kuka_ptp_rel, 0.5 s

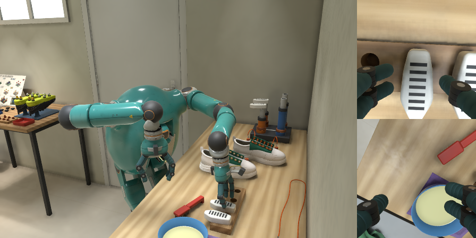R joints 121 72 -80 91 107 -95 -21, 540 -238 205, 0 1 -100, 39 92 1, 64, tips 0 -41 146, 12 40 147, -12 40 147. L joints 114 22 -77 49 -97 87 -6, 641 -2 72, 13 8 -99, 54 -84 0, 51, tips 0 35 146, 12 -34 147, -12 -34 146. Torso joints 405. Base. Camera 1313 -644 710, -79 52 -32, 56 83 -3

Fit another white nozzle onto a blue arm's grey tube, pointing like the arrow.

R: PTP_REL {A1 -0.01, A2 0.04, A3 0.00, A4 0.05, A5 0.01, A6 0.01, A7 0.00}
R: GRIP(64.7)
L: PTP_REL {A1 -1.62, A2 -0.66, A3 -0.73, A4 -0.27, A5 -0.77, A6 -1.76, A7 0.25}
L: GRIP(48.7)
L: SET_thumb({thumb_x 0.0, thumb_y 1.5, thumb_z 0.1})
L: SET_index({index_x 0.0, index_y 0.2, index_z 0.1})
L: SET_middle({middle_x 0.0, middle_y 0.4, middle_z 0.1})
